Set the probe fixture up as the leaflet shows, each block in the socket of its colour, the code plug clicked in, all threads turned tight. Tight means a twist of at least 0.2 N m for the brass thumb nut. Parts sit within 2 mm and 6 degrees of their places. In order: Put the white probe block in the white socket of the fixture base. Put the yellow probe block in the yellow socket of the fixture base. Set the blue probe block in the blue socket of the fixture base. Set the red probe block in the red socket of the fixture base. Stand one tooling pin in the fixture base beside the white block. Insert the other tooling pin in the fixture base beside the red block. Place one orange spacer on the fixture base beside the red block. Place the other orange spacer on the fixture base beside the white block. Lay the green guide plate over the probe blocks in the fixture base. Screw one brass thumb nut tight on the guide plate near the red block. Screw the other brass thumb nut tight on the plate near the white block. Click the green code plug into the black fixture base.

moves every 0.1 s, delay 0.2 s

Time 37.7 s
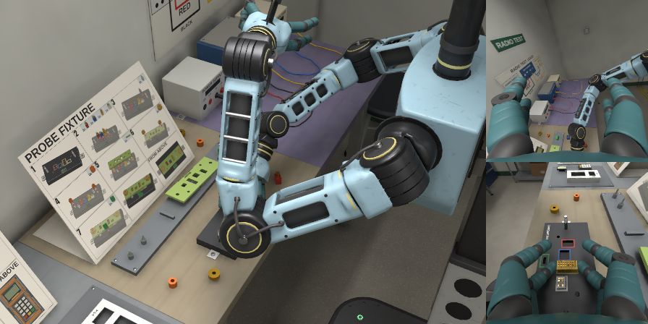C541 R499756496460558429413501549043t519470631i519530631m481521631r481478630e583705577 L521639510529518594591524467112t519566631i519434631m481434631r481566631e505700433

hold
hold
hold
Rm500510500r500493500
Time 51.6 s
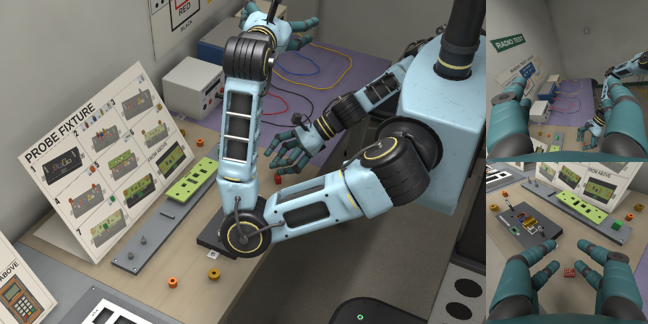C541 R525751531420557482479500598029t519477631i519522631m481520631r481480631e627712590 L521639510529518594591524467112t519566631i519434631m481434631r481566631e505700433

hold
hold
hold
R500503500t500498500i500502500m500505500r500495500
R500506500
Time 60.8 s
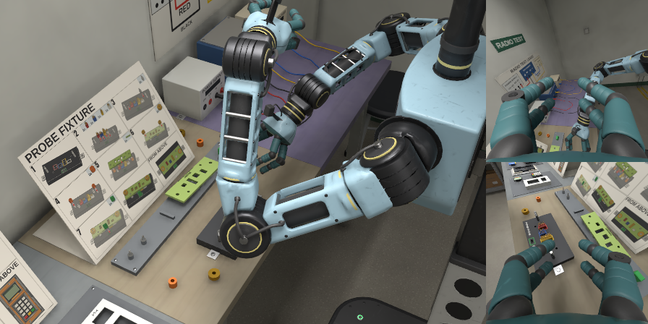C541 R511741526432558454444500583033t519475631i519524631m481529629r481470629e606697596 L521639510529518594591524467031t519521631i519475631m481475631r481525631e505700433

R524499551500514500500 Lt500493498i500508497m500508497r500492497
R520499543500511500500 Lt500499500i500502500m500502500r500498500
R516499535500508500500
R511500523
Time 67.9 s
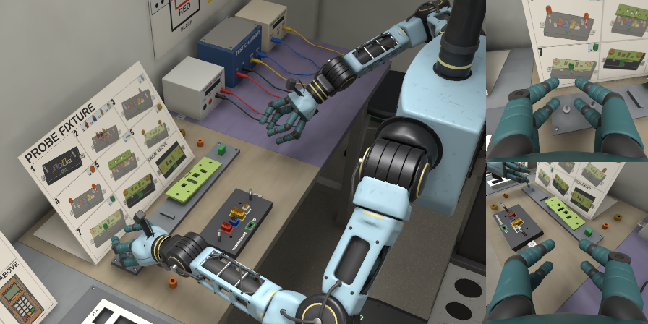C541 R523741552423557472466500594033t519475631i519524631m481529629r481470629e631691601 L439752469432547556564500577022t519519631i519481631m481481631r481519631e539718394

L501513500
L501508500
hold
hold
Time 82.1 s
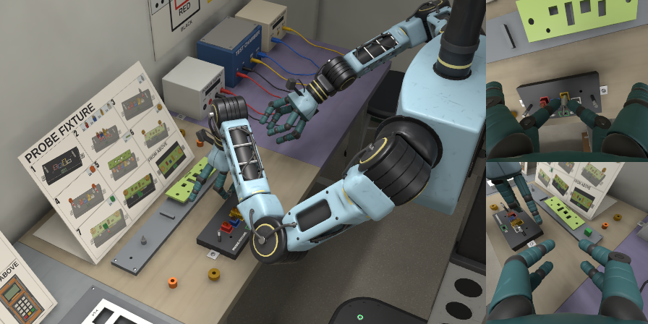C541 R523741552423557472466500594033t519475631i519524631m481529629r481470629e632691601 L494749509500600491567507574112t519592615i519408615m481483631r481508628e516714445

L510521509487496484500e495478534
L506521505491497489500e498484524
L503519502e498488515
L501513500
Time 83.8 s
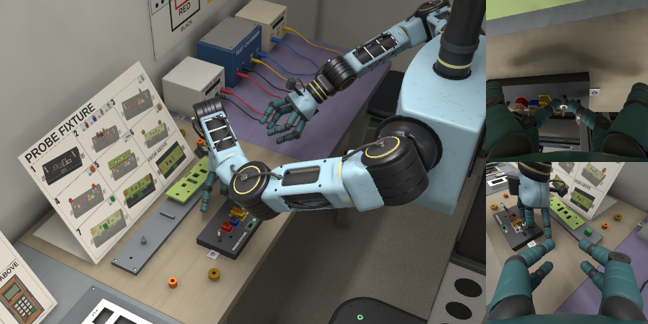C541 R523741552423557472466500594033t519475631i519524631m481529629r481470629e632691601 L499760513526592470564507577112t519592615i519408615m481483631r481508628e512703457

hold
L500499498
hold
hold
L501499498
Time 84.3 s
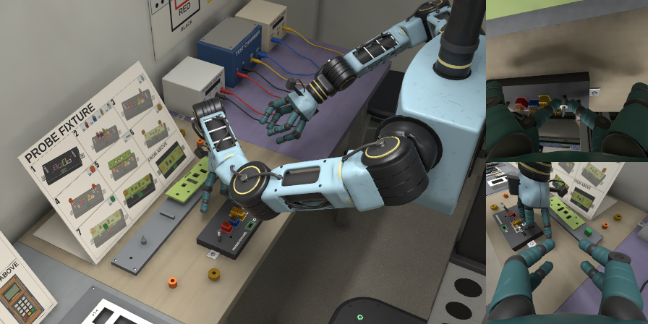C541 R523741552423557472466500594033t519475631i519524631m481529629r481470629e632691601 L499760512526592470564507577112t519592615i519408615m481483631r481508628e512703457

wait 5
L500500499
L500502499
L500503499
L501504499
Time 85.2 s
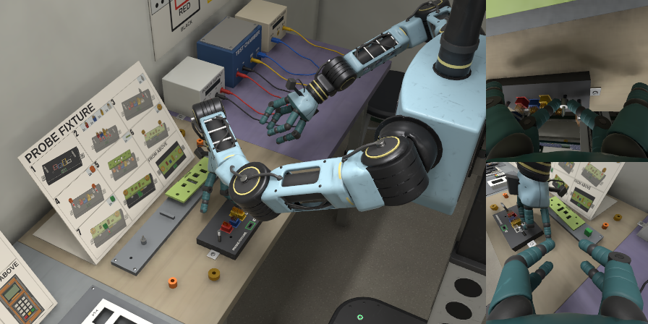C541 R523741552423557472466500594033t519475631i519524631m481529629r481470629e632691601 L499760512526592470564507577112t519592615i519408615m481483631r481508628e511703457

L501503499
L501502499
hold
hold
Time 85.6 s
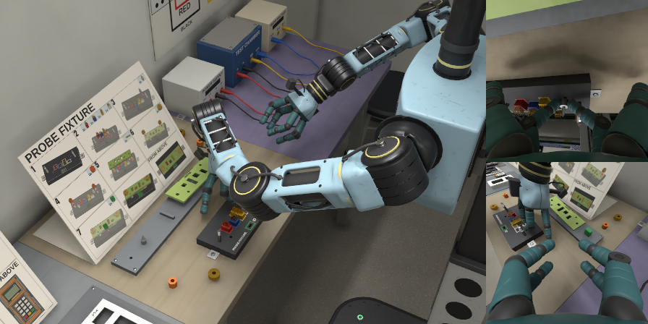C541 R523741552423557472466500594033t519475631i519524631m481529629r481470629e632691601 L499762512526592470564507577112t519592615i519408615m481483630r481508628e512703457

L500500499
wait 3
Lm500500501r500503499
Lm500502501
Lm500503501
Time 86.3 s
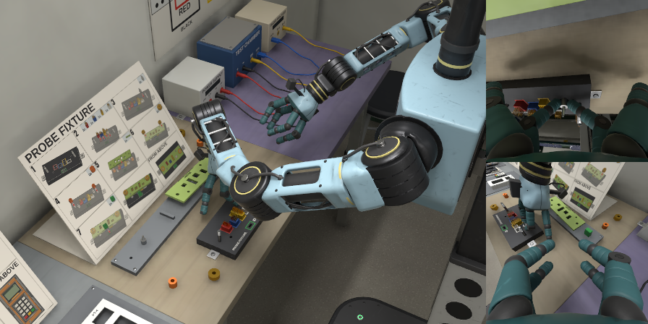C541 R523741552423557472466500594033t519475631i519524631m481529629r481470629e632691601 L499762512526592470564507577112t519592615i519408615m481483630r481508628e512703457

Lr500503500
Lr500503499
Lm500501500r500504500
Lr500504500
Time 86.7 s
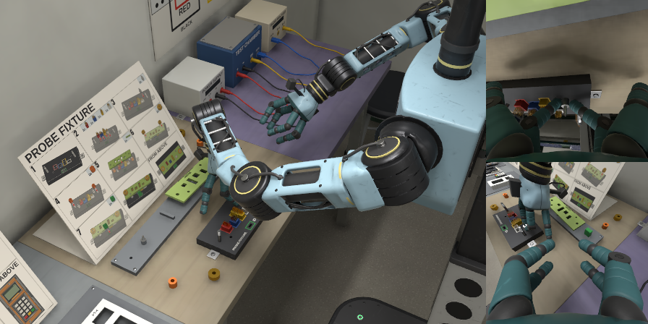C541 R523741552423557472466500594033t519475631i519524631m481529629r481470629e632691601 L498762512526592470564507577112t519592615i519408615m481484631r481512627e512703458

Lm500500499
Lm500498499
Lm500497499
hold
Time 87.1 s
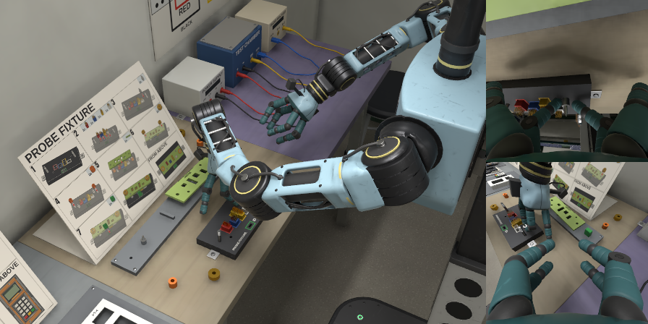C541 R523741552423557472466500594033t519475631i519524631m481529629r481470629e632691601 L498762512526592470564507577112t519592615i519408615m481484631r481516627e512703458

Lm500497500
Lm500498501
Lm500501501
Lm500503501
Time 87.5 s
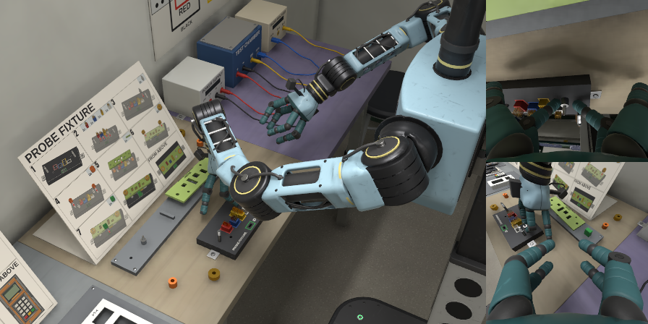C541 R523741552423557472466500594033t519475631i519524631m481529629r481470629e632691601 L499762512526592470564507577112t519592615i519408615m481482630r481516627e512703457

L500499498
L500496497m500503501
L500490497m500503501
L500481497m500501500e493491497
L495473495502500503500m500499500
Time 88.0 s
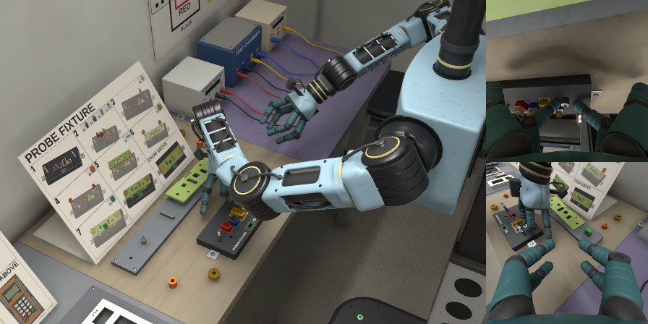C541 R523741552423557472466500594033t519475631i519524631m481529629r481470629e632691601 L498762512526592470564507577112t519592615i519408615m481484631r481516627e512703457

L487469490505500507500m500498499r500499501
L474471483511500513500r500498501
L462477475518501520500r500497501
L453483468523501526500r500498501
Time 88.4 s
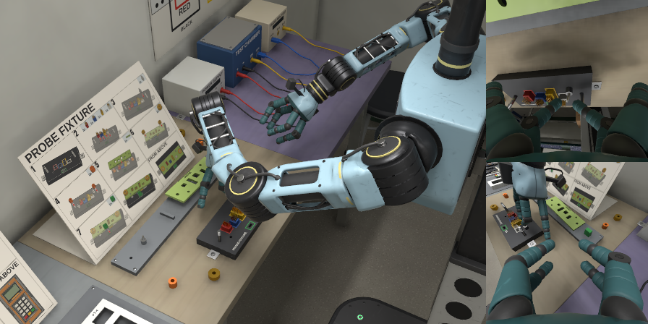C541 R523741552423557472466501594033t519475631i519524631m481529629r481470629e632691601 L496753511521594473564507577112t519592615i519408615m481484631r481516628e508700450

L450488465527501530500r500499501
L450490464529501533500r500500501
L452491464530502534500r500501501e515492413
L454492464530502535500r500501501e523488416
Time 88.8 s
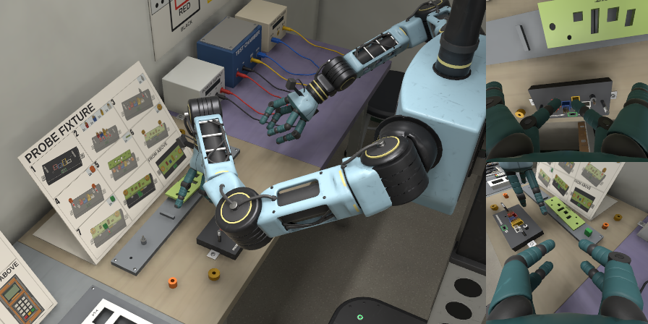C541 R523741552423557472466500594033t519475631i519524631m481529629r481470629e632691601 L480748502493600499562505578112t519592615i519408615m481483631r481514629e506699425

L454493464530502536500r500501501e529484422
L455495464529502535500r500501501e531482433
L455497464528502533500r500502501
L458502467524502528500
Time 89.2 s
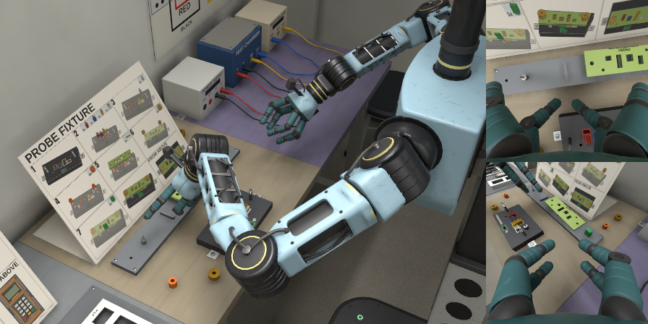C541 R523740552423557472466500594033t519475631i519524631m481529629r481470629e632691601 L463746491457585531562502579112t519592615i519408615m481483631r481515630e513695399

L463508471520503523500r500501501
L473514477514503517500
L483520485509502511500
L492519491505500507500e512521501
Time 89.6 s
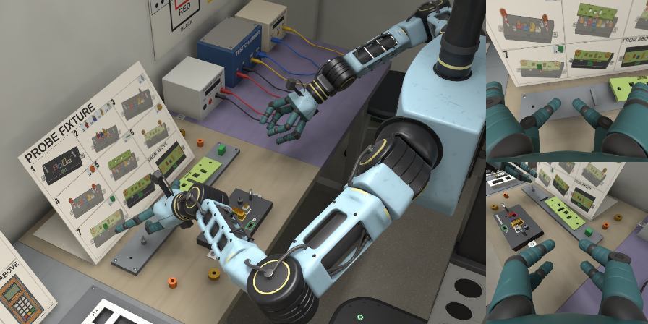C541 R523740552423557472466500594033t519475631i519524631m481529629r481470629e632691601 L450745483437560550562500578112t519592615i519408615m481483631r481517631e519693390

L497513495e509518503
L499507497
hold
L500500499501500500500
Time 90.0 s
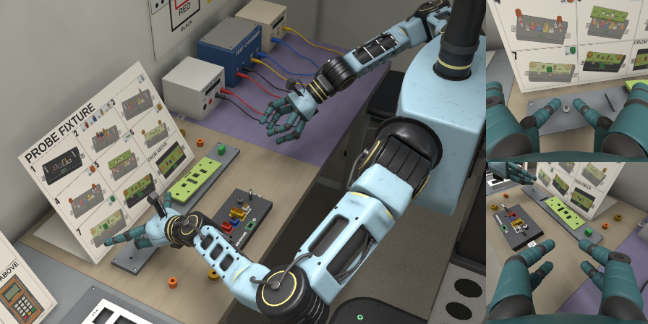C541 R523740552423558472466500594033t519475631i519524631m481529629r481470629e631691601 L445751479433549555564500577112t519592615i519408615m481483631r481517631e523697389

L501500500
hold
hold
hold
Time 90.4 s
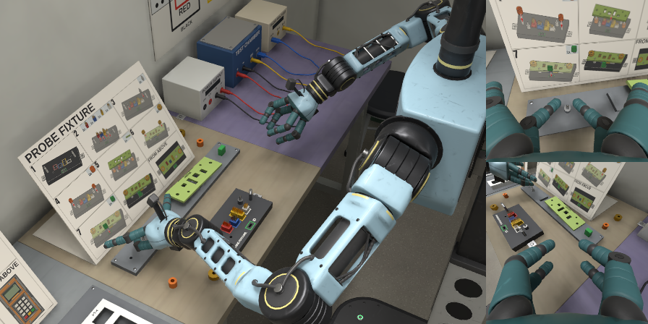C541 R523741552423557472466500594033t519475631i519524631m481529629r481470629e631691601 L445751479433548556564500577112t519592615i519408615m481483631r481517631e524699390

hold
hold
hold
L501499501
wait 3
Lt500495504i500503503m500499500r500501500
Lt500489508i500507505
Lt500488509i500507505
Lt500487508i500507505
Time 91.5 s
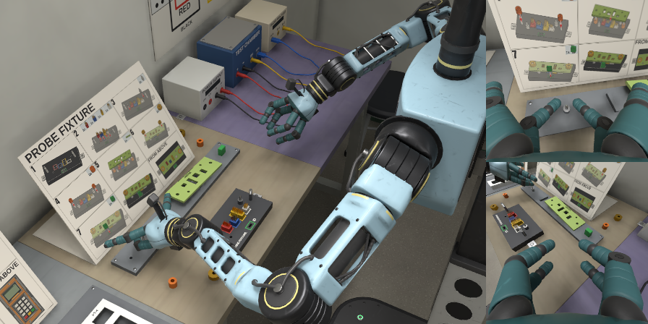C541 R523741552423557472466500594033t519475631i519524631m481529629r481470629e631691601 L445751480433548556564500577112t519590617i519410616m481483631r481517631e523699390

Lt500487507i500507505
Lt500487507i500507505
Lt500486506i500507505
Lt500486505i500508504
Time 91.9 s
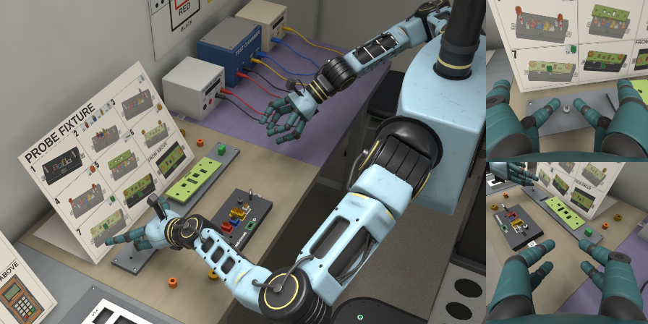C541 R523741552423557472466500594033t519475631i519524631m481529629r481470629e631691601 L445751480433548556564500577112t519576626i519417621m481482631r481518631e523699390

Lt500486504i500508504
Lt500486504i500508504
Lt500486503i500508504
Lt500485502i500508503
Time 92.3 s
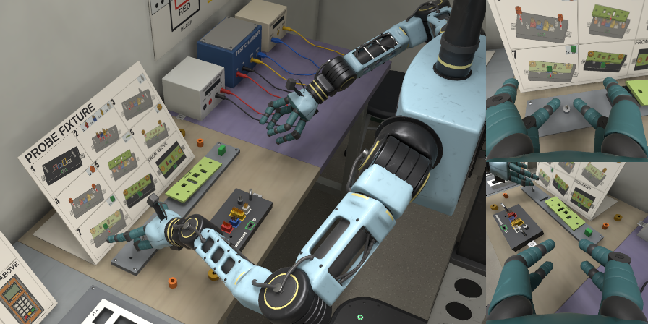C541 R523741552423557472466500594033t519475631i519524631m481529629r481470629e631691601 L445751480433548556564500577112t519557634i519426627m481482631r481518631e523699390

Lt500485501i500508503
Lt500486500i500508503
L501500499t500488500i500508503
Lt500491499i500508503
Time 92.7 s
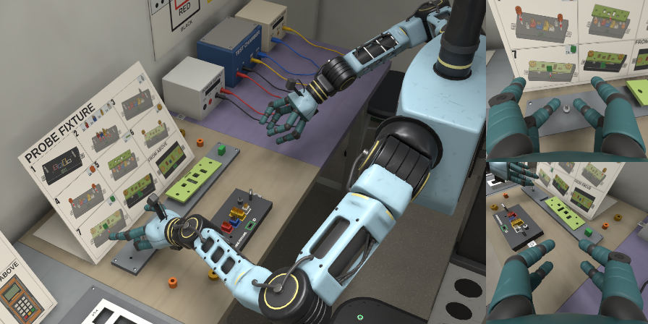C541 R523741552423557472466500594033t519475631i519524631m481529629r481470629e631691601 L445751480433548556564500577091t519541636i519434630m481482631r481518631e523699390

L501501500t500493498i500508502
L501502500t500495498i500508502e503507502
L501502500t500495498i500508502
L501502500t500494498i500508502
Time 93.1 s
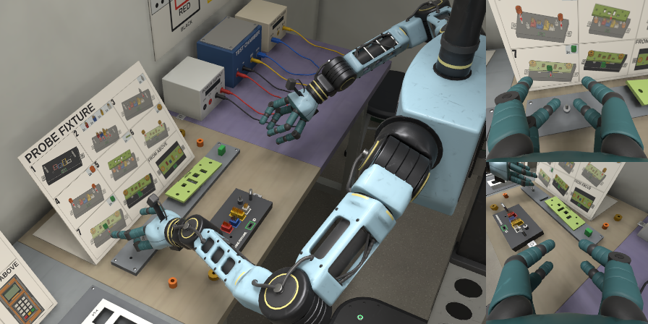C541 R523741552423557472466500594033t519475631i519524631m481529629r481470629e631691601 L445752479433548556564500577070t519528636i519443634m481482631r481518631e524699390

L501502500t500494498i500508501
L501502500t500495498i500509501
L501505500t500497498i500509501
L501511500i500509501
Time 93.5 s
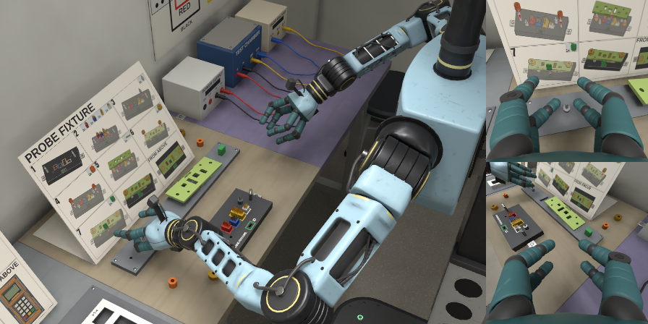C541 R523740552423557472466500594033t519475631i519524631m481529629r481470629e631691601 L445753480433549556564500577052t519521633i519453636m481482631r481518631e525701390

L501514500i500509500
L501515499i500509500
L501511499i500508500
Li500507500
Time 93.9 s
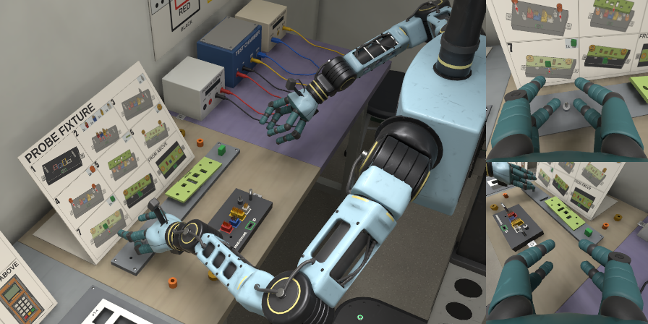C541 R523741552423557472466500594033t519475631i519524631m481529629r481470629e631691601 L445755480433548556564500577041t519518631i519461637m481482631r481518631e525703391

L501502500
Li500503499
Li500502499
Li500502499
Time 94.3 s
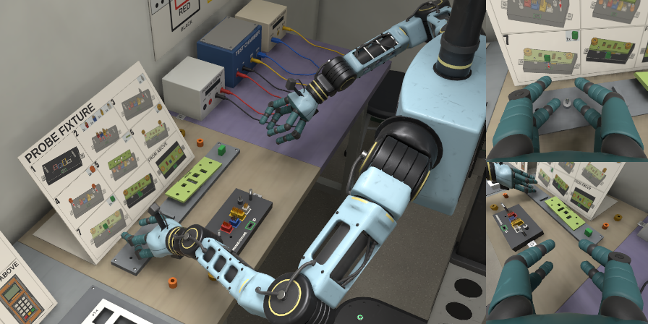C541 R523740552423557472466500594033t519475631i519524631m481529629r481470629e631691601 L445758480433548556564500577033t519518631i519469637m481482631r481518631e526705392

Lt500495500i500523495m500505500r500495500
Li500522495
L501498500t500495500i500519496m500505500r500495500
L501492500t500495500i500511498m500505500r500495500
L502484500t500495500m500505500r500495500
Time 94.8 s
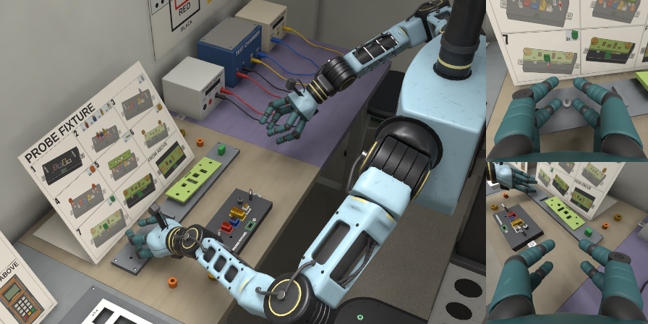C541 R523741552423557472466500594033t519475631i519524631m481529629r481470629e631691601 L445759480433548556564500577014t519515631i519485633m481485631r481515631e526705392

L504474500t500495500m500500499r500499500
L509467500t500495500m500500499r500500499
L520463500500501500500t500495500m500500499
L533463501500502500500t500496498i500507497m500508498r500491497
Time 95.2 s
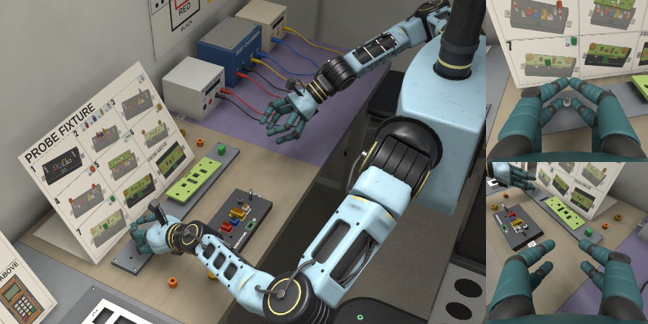C541 R523741552423557472466500594033t519475631i519524631m481529629r481470629e631691601 L445755480433548556564500577000t519510631i519495632m481487632r481513632e525702391

L548470502500503500500t500498498r500492498
L559479503500504500500t500497498i500508497m500508498r500491498e518486479
L566488504500504500500e525497481
L569494505500504500500e531507483
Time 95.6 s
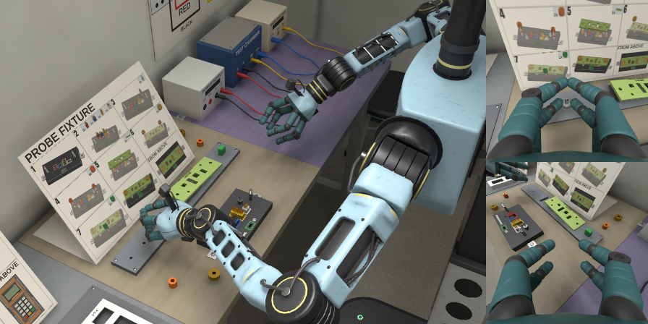C541 R523741552423557472466500594033t519475631i519524631m481529629r481470629e631691601 L454743480433549557565500576000t519508631i519495632m481487631r481512631e526694385

L568498504500503500500e538516486
L566501503500503500500e548526489
L560508501t500497498i500506497e556532494
L551516500500502500500e555531498
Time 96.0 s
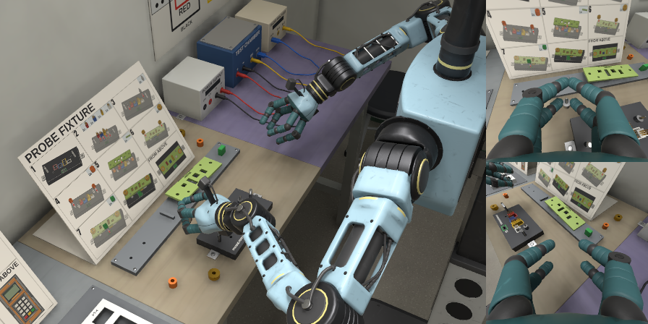C541 R523741552423557472466500594033t519475631i519524631m481529629r481470629e631691601 L478740481436549560568500573000t519508631i519496632m481487632r481512632e539697378

L537523500e545526503
L524528500t500497499i500505497e533520505
L513527500t500497499e522516506
L507523500e514511505
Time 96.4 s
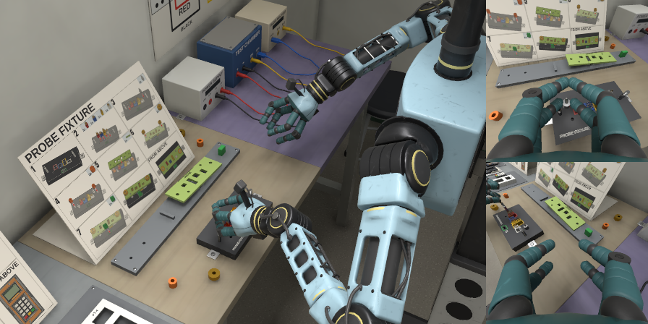C541 R523740552423557472466500594033t519475631i519524631m481529629r481470629e631691601 L492745482437549561570500572000t519509631i519496631m481487632r481512632e552704377

L504515500e507507503
hold
Lt500498499
Li500504498
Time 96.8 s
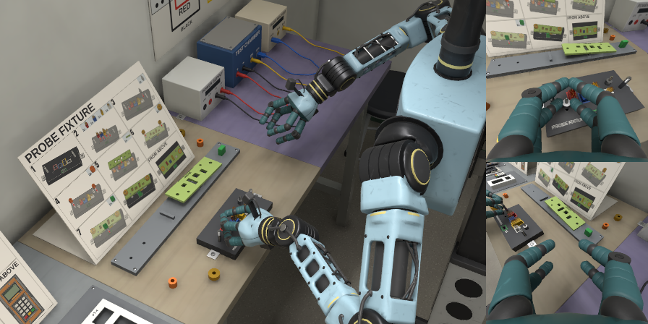C541 R523741552423557472466500594033t519475631i519524631m481529629r481470629e631691601 L496752482438549561570500572000t519509631i519496631m481487632r481512632e558709379

hold
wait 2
L501501500
L501502500
hold
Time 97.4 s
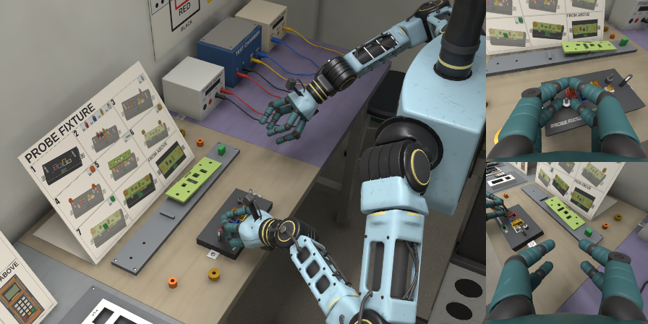C541 R523741552423557472466500594033t519475631i519524631m481529629r481470629e631691601 L496753482438549561570500572000t519509631i519496631m481487632r481512632e558709379

L500501499
hold
hold
Lt500498499
L501500500
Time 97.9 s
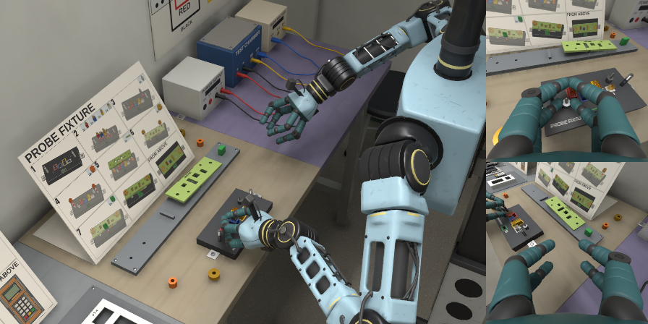C541 R523741552423557472466500594033t519475631i519524631m481529629r481470629e631691601 L496754482438549561570500572000t519509631i519496631m481487632r481512632e558710379

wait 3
L501500500
L501501500
L501503500
L501504500i500503498
L501505500
L501505499
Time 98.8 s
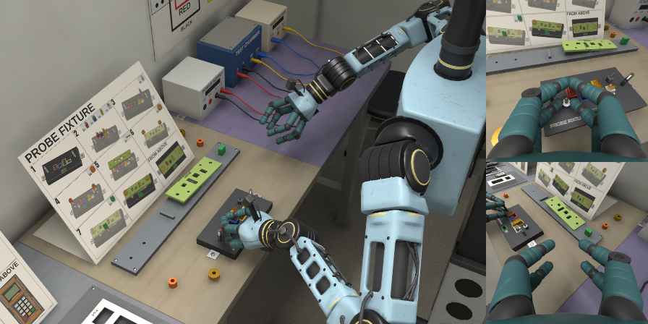C541 R523741552423557472466500594033t519475631i519524631m481529629r481470629e631691601 L496754482438549561570500572000t519509630i519496631m481487632r481512632e559710380

L501504499t500499499
hold
hold
hold
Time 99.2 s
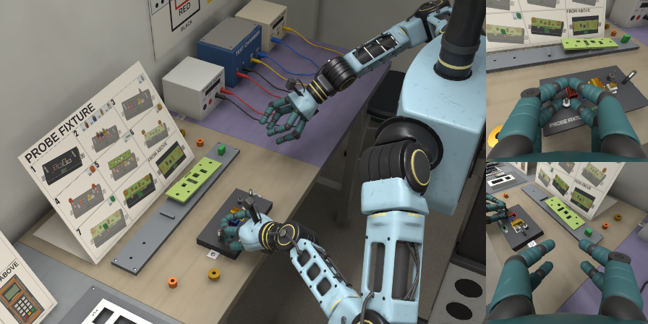C541 R523741552423557472466500594033t519475631i519524631m481529629r481470629e631691601 L496756482438549561570500572000t519509630i519496630m481487632r481512632e559711380

hold
Lt500499500i500502499m500507498r500494498
Lt500503500i500495500m500502498r500498498
Lt500508501i500487501m500498499r500503499
Lt500509501i500485501m500496499r500505499
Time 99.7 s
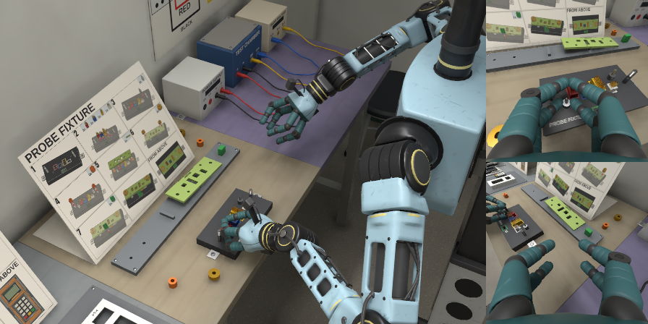C541 R523741552423557472466500594033t519475631i519524631m481529629r481470629e631691601 L496756482438549561570500572000t519510630i519496630m481487632r481512632e560711380

Li500489501r500505500
Lt500503500
hold
Lt500499500
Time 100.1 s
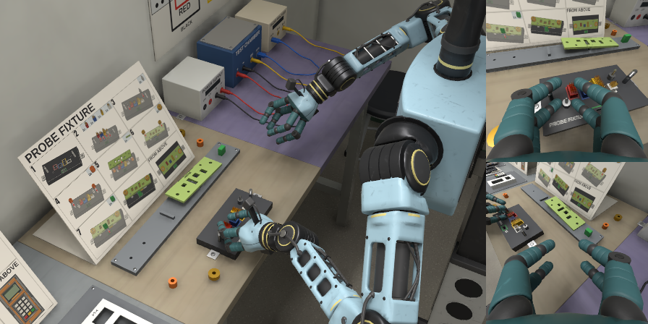C541 R523741552423557472466500594033t519475631i519524631m481529629r481470629e631691601 L496756482438549561570500572019t519518631i519483631m481484631r481516631e560711380

Li500501500
hold
Lt500499500
hold
L501498500
L501491500
L500482499
L498472497
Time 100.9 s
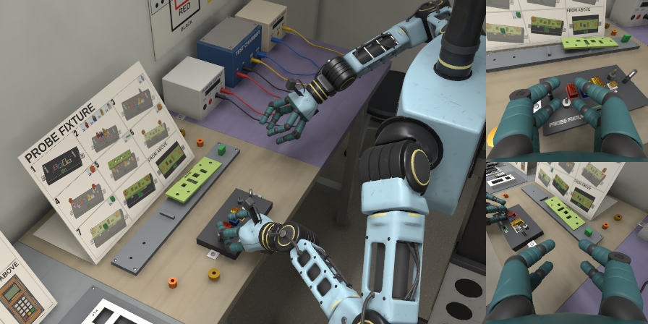C541 R523741552423557472466500594033t519475631i519524631m481529629r481470629e631691601 L496756482438549561570500572019t519517631i519483631m481483631r481517631e560711380

L494464493e479474486
L484464483e481466483
L473469473500501499500e484459481
L462480464499502498500e487457482
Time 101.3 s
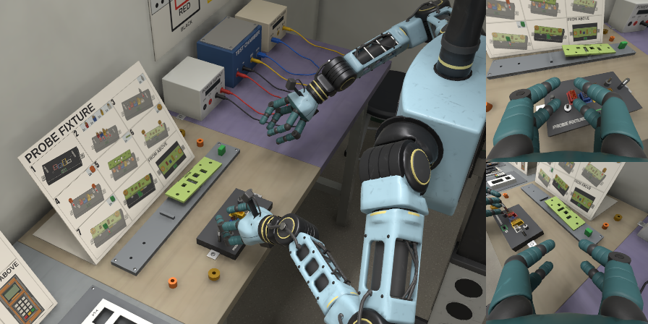C541 R523741552423557472466500594033t519475631i519524631m481529629r481470629e631691601 L495749481438549561570500572019t519517631i519483631m481483631r481517631e556707377

L456490458497502497500e487459486
L452498454495503497500e484460490
L450503454494504496500e479460494
L453510458495504496500e475466499
